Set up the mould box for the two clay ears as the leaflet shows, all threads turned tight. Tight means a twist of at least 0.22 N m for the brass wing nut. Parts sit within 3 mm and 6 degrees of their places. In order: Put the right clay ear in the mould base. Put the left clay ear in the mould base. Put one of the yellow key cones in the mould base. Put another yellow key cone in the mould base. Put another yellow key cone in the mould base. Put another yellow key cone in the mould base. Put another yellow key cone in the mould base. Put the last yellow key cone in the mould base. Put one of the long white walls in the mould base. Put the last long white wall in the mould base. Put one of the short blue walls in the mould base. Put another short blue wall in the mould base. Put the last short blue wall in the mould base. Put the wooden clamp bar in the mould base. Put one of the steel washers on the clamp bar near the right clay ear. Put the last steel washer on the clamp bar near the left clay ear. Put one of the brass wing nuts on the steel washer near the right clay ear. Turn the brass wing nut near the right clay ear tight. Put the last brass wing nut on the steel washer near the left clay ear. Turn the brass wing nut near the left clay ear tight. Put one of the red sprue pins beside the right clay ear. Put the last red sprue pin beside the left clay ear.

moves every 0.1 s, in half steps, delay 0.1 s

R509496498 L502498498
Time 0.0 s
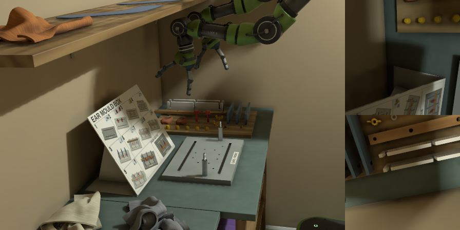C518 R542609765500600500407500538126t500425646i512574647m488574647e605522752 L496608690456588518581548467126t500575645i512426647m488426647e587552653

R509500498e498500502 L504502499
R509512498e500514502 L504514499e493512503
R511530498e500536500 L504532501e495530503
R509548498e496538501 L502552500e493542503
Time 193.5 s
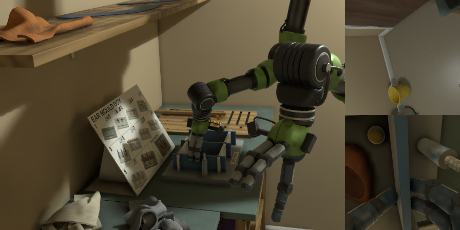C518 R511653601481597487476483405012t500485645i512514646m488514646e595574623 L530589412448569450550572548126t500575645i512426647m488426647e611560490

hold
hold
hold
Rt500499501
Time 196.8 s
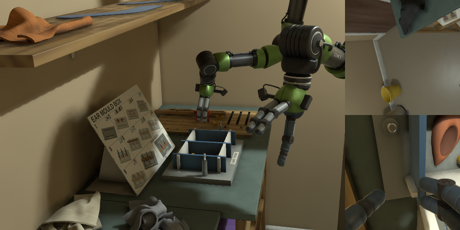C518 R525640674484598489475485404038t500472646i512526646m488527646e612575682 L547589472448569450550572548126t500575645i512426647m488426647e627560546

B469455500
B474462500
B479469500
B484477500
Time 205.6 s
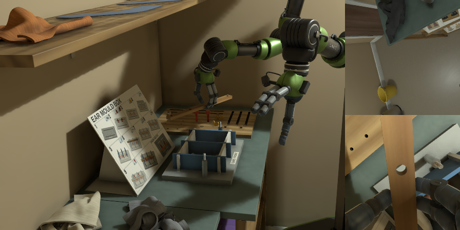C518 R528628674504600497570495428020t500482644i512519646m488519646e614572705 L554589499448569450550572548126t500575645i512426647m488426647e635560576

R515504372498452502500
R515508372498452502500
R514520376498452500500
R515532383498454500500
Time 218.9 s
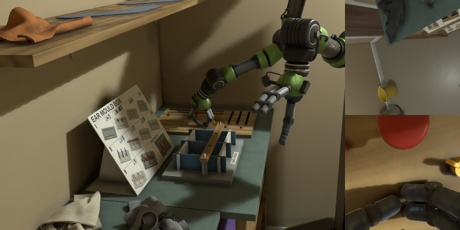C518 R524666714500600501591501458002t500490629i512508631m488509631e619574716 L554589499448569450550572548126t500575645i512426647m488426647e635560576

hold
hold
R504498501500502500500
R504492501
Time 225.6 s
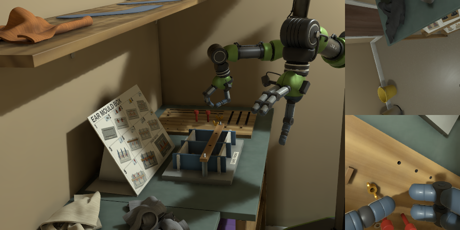C518 R537641706463593496411463473014t500484629i512515631m488515630e628576716 L554589499448569450550572548126t500575645i512426647m488426647e635560576

R496504573482566499500
R496510575482568499500
R494512574480568498500
R494518572480568496500
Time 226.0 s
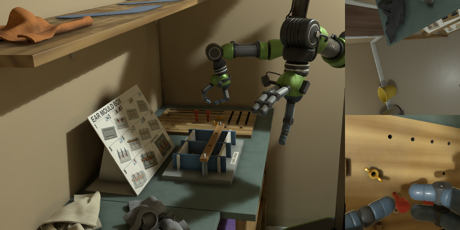C518 R536642718463593500408463512014t500484629i512515631m488515630e627576718 L554589499448569450550572548126t500575645i512426647m488426647e635559576

R494524572481568494500
R494536570484566489500
R494548570483564482500
R494562560485556471500
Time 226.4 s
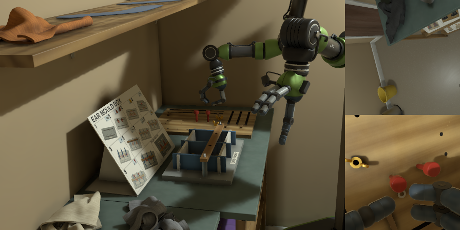C518 R535646730468595504419471550014t500484629i512515631m488515630e624575721 L554589499448569450550572548126t500575645i512426647m488426647e635559576

R493570547488544459500
R494566529490528455500
R495550515492514460500
R499530506493504472500
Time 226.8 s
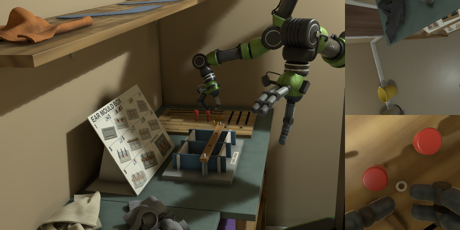C518 R534658738490600502429492570014t500484629i512515631m488515630e608571727 L554589499448569450550572548126t500575645i512426647m488426647e635559576

hold
R504502501499500494500
hold
hold
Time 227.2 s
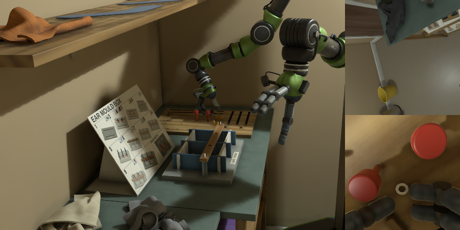C518 R534661738500600500430500571014t500484629i512515631m488515630e597566730 L554589499448569450550572548126t500575645i512426647m488426647e635560576

hold
hold
R502500500
R502500498
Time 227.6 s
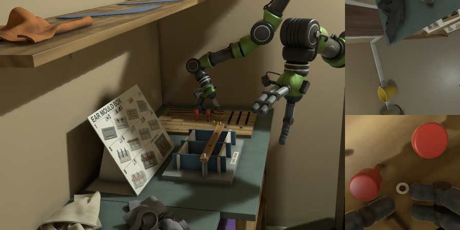C518 R534661738500600500430500571014t500484629i512515631m488515630e596565730 L554589499448569450550572548126t500575645i512426647m488426647e635560576

R504500499
hold
hold
hold
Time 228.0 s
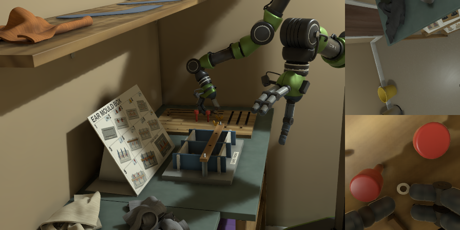C518 R534661738500600500430500571014t500484629i512515631m488515630e596566730 L554589499448569450550572548126t500575645i512426647m488426647e635560576

hold
R500504500
R498508500
R498510500
R500510500
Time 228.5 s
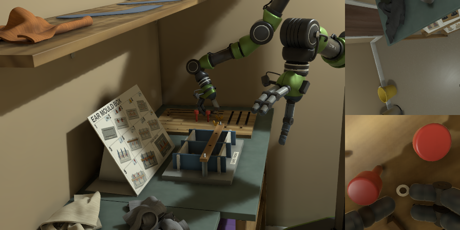C518 R534662738500600500430500571014t500484629i512515631m488515630e596565730 L554589499448569450550572548126t500575645i512426647m488426647e635560576

R502512500
R504512501
R504512501
R502512500
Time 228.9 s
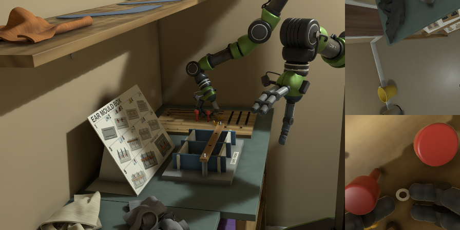C518 R534664738500600500430500571014t500484629i512515631m488515630e594564730 L554589499448569450550572548126t500575645i512426647m488426647e635560576

R502512500
R502512500
hold
R502504500
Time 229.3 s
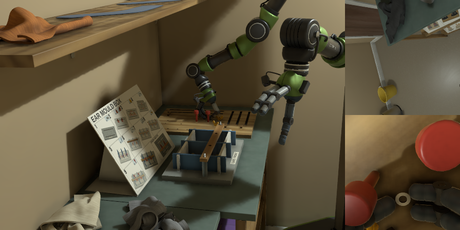C518 R534666738500600500430500571014t500484629i512515631m488515630e591563731 L554589499448569450550572548126t500575645i512426647m488426647e635560576

Rt500499501
hold
R502502500500498500500
Rt500498502
hold
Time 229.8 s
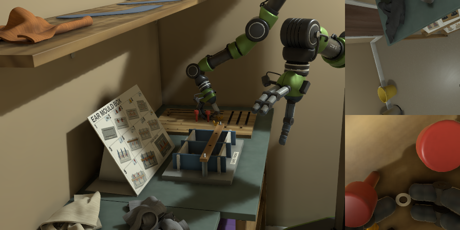C518 R534666738500600500430500571013t500485628i512515631m488515630e591562731 L554589499448569450550572548126t500575645i512426647m488426647e635559576

Rt500503502i500495500m500495501
Rt500504501m500495500
Ri500495500m500495500
R502500502t500504501i500495500m500494500
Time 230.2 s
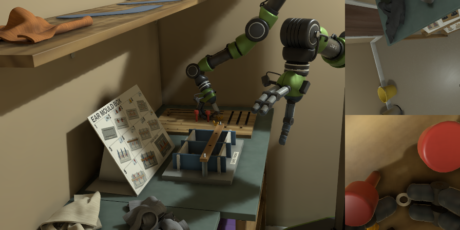C518 R534666737500600500429500570008t500487629i512512631m488512631e591562731 L554589499448569450550572548126t500575645i512426647m488426647e635559576

Rt500504501i500495500m500495500
R502500502t500504501i500495500m500495500
R502502502t500501500i500499499m500499499
Rt500503498i500497498m500498498
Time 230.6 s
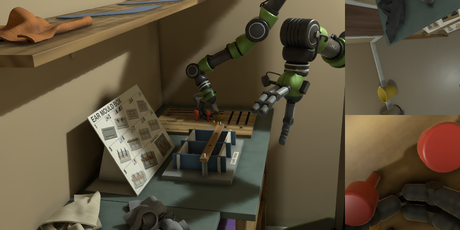C518 R534666738500600500429500570001t500490630i512508632m488507632e591562731 L554589499448569450550572548126t500575645i512426647m488426647e635559576

Ri500497497
Rt500504498i500496498m500496498
Ri500496498
hold
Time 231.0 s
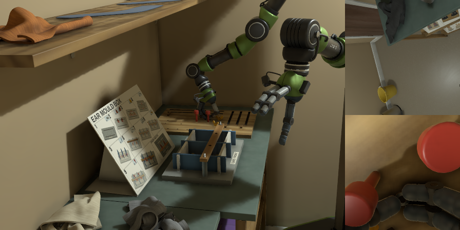C518 R534666738500600500429500570002t500490629i512508631m488508631e591562731 L554589499448569450550572548126t500575645i512426647m488426647e635560576

hold
R502496502
R502490502
R502474500
R502456500500502502500
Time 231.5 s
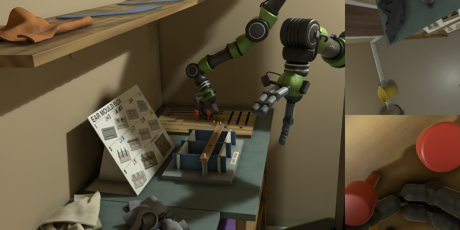C518 R534666738500600500429500570001t500489630i512508631m488507631e591563731 L554589499448569450550572548126t500575645i512426647m488426647e635560576

R505436497500502512500
R505420493502502523500
R506406481503506529500
R502402468503512529500
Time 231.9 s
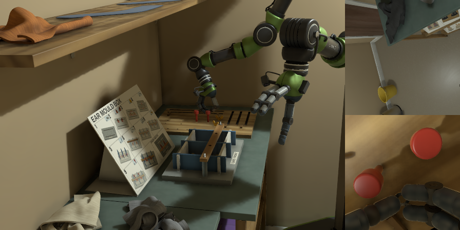C518 R534657737495600500430496571001t500489630i512508631m488507631e602568728 L554589499448569450550572548126t500575645i512426647m488426647e635560576

R497420442499522518500
R493448421493528503500
R489480420492528488500
R488500435492524476500
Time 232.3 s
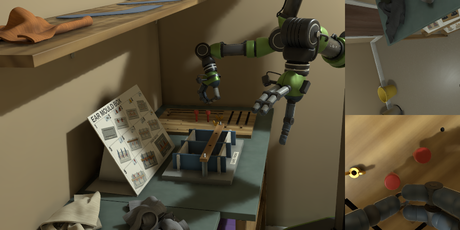C518 R533643729483599502438488578001t500489630i512508631m488507631e615573723 L554589499448569450550572548126t500575645i512426647m488426647e635559576

R492510460495516475500
R496512479496508477500
R500508492499504485500
hold
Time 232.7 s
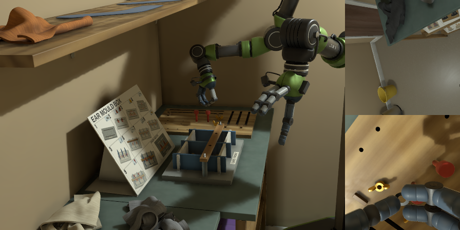C518 R531644721497600500446498584001t500489630i512508631m488507631e608571723 L554589499448569450550572548126t500575645i512426647m488426647e635559576

hold
hold
hold
hold
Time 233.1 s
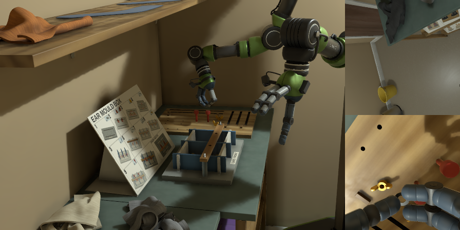C518 R532645720500600500447500585001t500489630i512508631m488507631e606570723 L554589499448569450550572548126t500575645i512426647m488426647e635560576

B501503500
B505511500
R502498500 B510523500
B515536500
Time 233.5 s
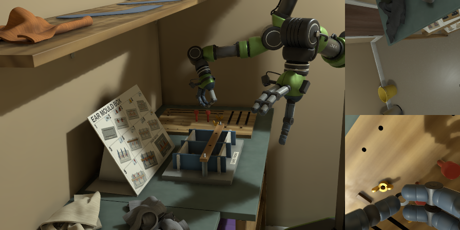C518 R531645719500600500447500585001t500489630i512508631m488507631e606570721 L554588498448569450550573547126t500575645i512426647m488426647e635560574

B518546500
B522553500
B524558501
B525560501
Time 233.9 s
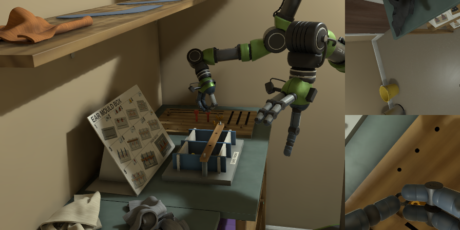C518 R530645699500600500447500585001t500489630i512508631m488507631e605570701 L553589478448569450550572548126t500575645i512426647m488426647e634559555

B524559500
B522555500
B520549500
B516540500
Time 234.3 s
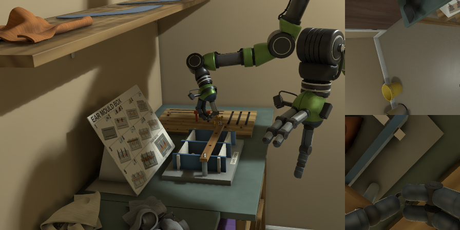C518 R528645672500600500447500585001t500489630i512508631m488507631e603570675 L551589450448569450550572548126t500575645i512426647m488426647e633560528

B512529500
B507517500
hold
hold
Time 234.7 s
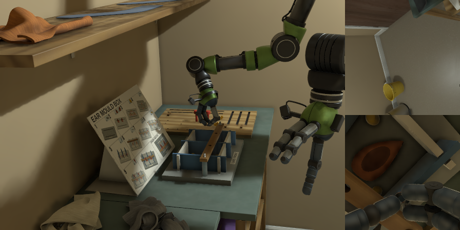C518 R528645657500600501447499585001t500489630i512508631m488507631e602570661 L551590435448569450550572548126t500575645i512426647m488426647e632560514

hold
hold
hold
hold
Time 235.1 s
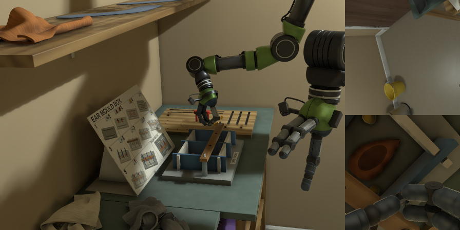C518 R528645659500600500447500585001t500489630i512508631m488507631e602570661 L550588438448569450550573547126t500575645i512426647m488426647e632560514

hold
hold
hold
hold
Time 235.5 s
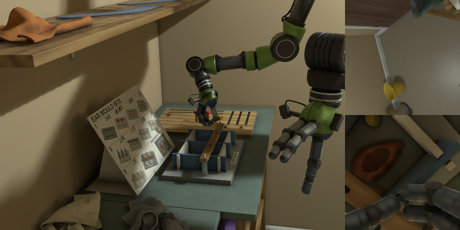C518 R528645657500600500447500585001t500489630i512508631m488507631e602570660 L550589436448569450550572548126t500575645i512426647m488426647e632560514

hold
hold
hold
R501486486
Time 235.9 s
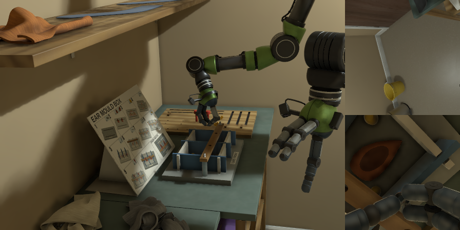C518 R528645658500600500447500585001t500489630i512508631m488507631e602570660 L550589437448569450550572548126t500575645i512426647m488426647e632560514

R497476471500502500500
R493470440500504500500
R491472413500506500500
R487478387500506500500
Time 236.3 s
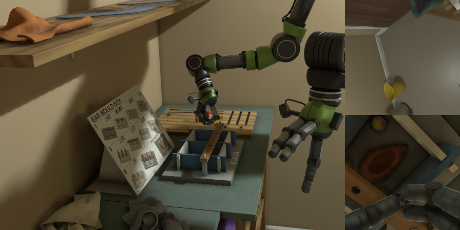C518 R527642654500600500448500585001t500489630i512508631m488507631e603571659 L550589437448569450550572548126t500575645i512426647m488426647e632560514

R486484375500506500500
R484490371498508500500
R485494369498508500500
R485496369498508502500
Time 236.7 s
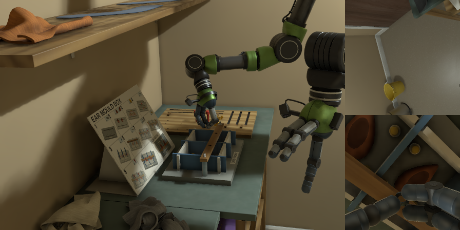C518 R524639634500600501451499587001t500489630i512508631m488507631e601570654 L550589437448569450550572548126t500575645i512426647m488426647e632560514

R484498371498508502500
R484498371498508502500
R484500371498508500500
R486502375500508500500
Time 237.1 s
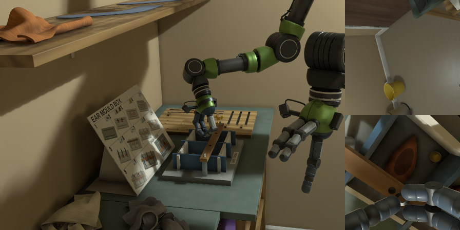C518 R521639612500600500455500589001t500489630i512508631m488507631e597568647 L550589437448569450550572548126t500575645i512426647m488426647e632560514

R488506384
R489512408498504502500
R494516438498504502500
R498514467
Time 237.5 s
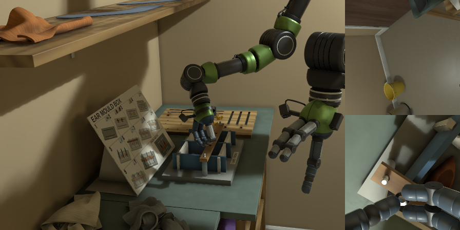C518 R519640594501600501458499591001t500489630i512508631m488507631e590563638 L550589437448569450550572548126t500575645i512426647m488426647e632560514

hold
hold
hold
hold
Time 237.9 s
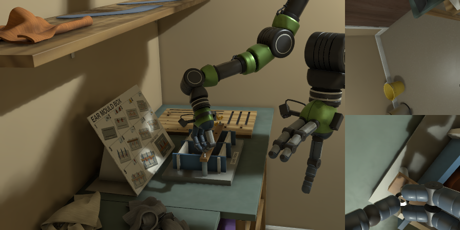C518 R518642588500600500459500591001t500489630i512508631m488507631e588562636 L550589437448569450550572548126t500575645i512426647m488426647e632560514

hold
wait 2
R501496504
hold
hold
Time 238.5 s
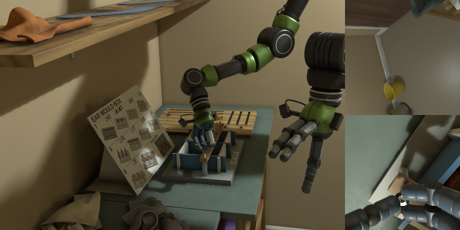C518 R518642588500600500459500591001t500489630i512508631m488507631e588562636 L550589437448569450550572548126t500575645i512426647m488426647e632560514

R501498504
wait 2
R502502502
R503506505
R503508505500498500500
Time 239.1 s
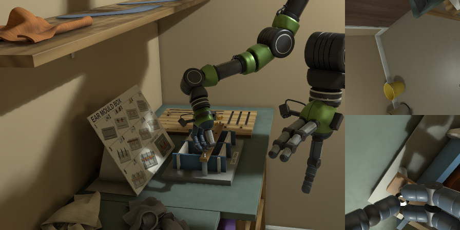C518 R518642588500600500459500591001t500489630i512508631m488507631e588562636 L550589437448569450550572548126t500575645i512426647m488426647e632560514

R503510505
R501508504
R502510502
R502510502
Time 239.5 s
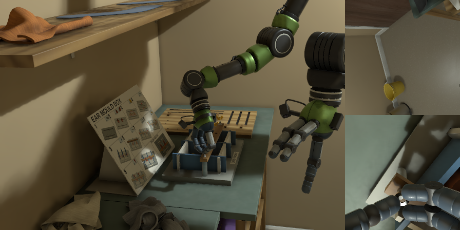C518 R518644589500600500459500591001t500489630i512508631m488507631e588561636 L550589437448569450550572548126t500575645i512426647m488426647e632560514

R502498502
hold
hold
hold
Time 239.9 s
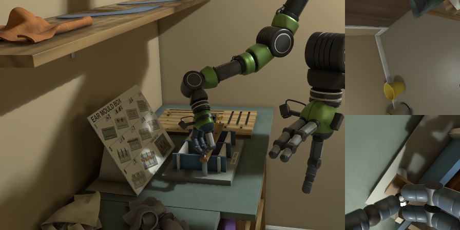C518 R518644589500600500459500591001t500489630i512508631m488506631e587561636 L551589436448569450550572548126t500575645i512426647m488426647e632560514

hold
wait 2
R502500502
R502502502498502500500
R504506501
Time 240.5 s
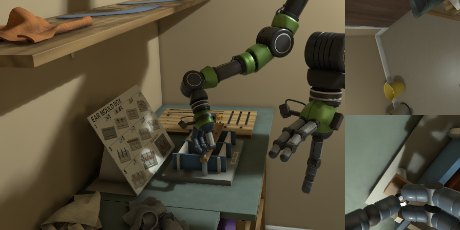C518 R518644589500600500459500591001t500489630i512508631m488506631e587561636 L551589437448569450550572548126t500575645i512426647m488426647e632560514

R504510501
R504510501
hold
hold
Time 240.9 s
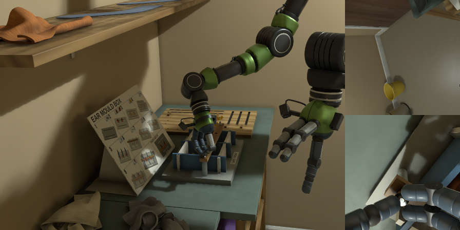C518 R518646589500600500459501591001t500489630i512508631m488506631e587561636 L550589437448569450550572548126t500575645i512426647m488426647e632560514

hold
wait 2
Rm500498498
Rt500500498i500501499m500502499
Rt500494500i500507500m500508500
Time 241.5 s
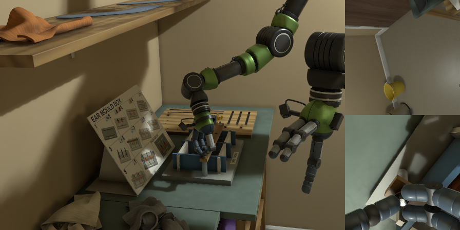C518 R518646589500600500459501591001t500489630i512508631m488506631e587561636 L551589437448569450550572548126t500575645i512426647m488426647e632560514

Rt500491500i500511500m500512500
Rt500491501
hold
Rt500498500
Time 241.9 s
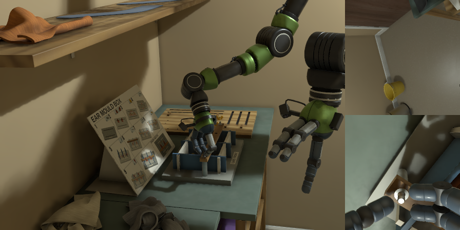C518 R518646589500600500459501591018t500482630i512516631m488516630e587561636 L550589437448569450550572548126t500575645i512426647m488426647e632560514

hold
R502494502
R503478507500498500500
R504460519500494502500
R512454553499480504500
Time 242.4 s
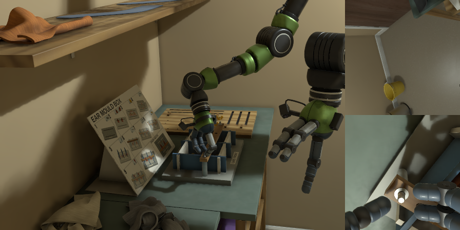C518 R518645589500600500459501591022t500480630i512519631m488519630e587561636 L550589437448569450550572548126t500575645i512426647m488426647e632560514

R519458589498466508500
R524468619497454516500
R527478632495448526500
R529490634495448536500
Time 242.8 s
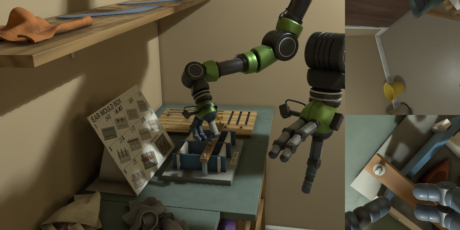C518 R520638600496600498445499584022t500480630i512519631m488519630e595566642 L550589436448569450550572548126t500575645i512426647m488426647e632560514

R531496632498448540500
R531498634506448542500
R531498636513448539500
R531500636522448535500
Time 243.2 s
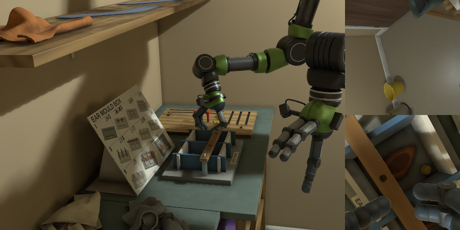C518 R524637622476597492425486564022t500480630i512519631m488519630e610573651 L551589437448569450550572548126t500575645i512426647m488426647e632560514

R528502638527450528500
R528502638533450519500
R526500638537452511500
R526500638540452506500
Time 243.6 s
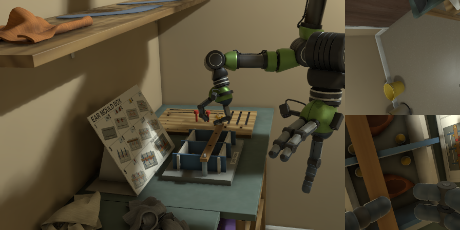C518 R529637644461592495414465537022t500480630i512519631m488519630e622576655 L551589437448569450550572548126t500575645i512426647m488426647e632559514

R526500638541452500500
R526500639541452498500
R526500639540452494500
R526502639539452489500
